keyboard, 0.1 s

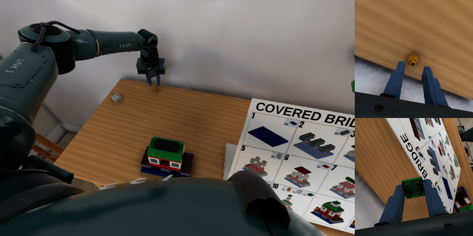R 342 180 228, 0 100 1, -52 1 -86, 31. L -106 464 597, 0 99 15, -100 0 3, 28. Base. Head 22 50. Camera 513, 0 77 64, 100 0 0

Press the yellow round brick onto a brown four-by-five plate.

R> x31 L> a1 f6
